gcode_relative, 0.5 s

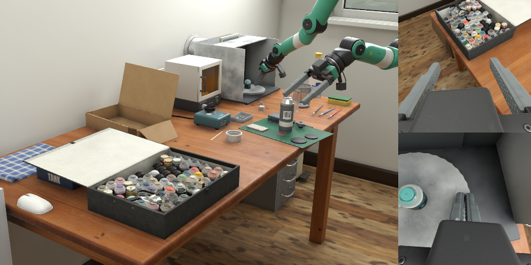R 57 -680 45, 7 -62 -78, -97 -24 10, 3. L 535 199 262, 84 0 -54, 0 -100 0, 80. Base. Camera 1509 1367 686, -45 -82 -34, -88 48 2

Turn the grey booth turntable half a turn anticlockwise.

T1 G91 G1 X3.2 Y0.2 Z20.1 A-0.2 B-0.5 C-0.1 S6.3
